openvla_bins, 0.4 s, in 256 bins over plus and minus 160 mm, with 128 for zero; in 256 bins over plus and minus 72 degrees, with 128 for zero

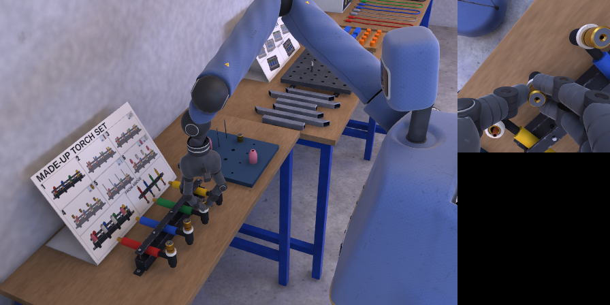R -69 138 1389, 5 81 58, -97 17 -16, 5, tips 0 -16 176, 15 8 176, -15 16 178. Base. Camera 998, -5 -81 -58

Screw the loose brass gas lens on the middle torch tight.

128 128 127 129 146 141 0 128 128 128 128 131 130 128 127 127 128 128 128
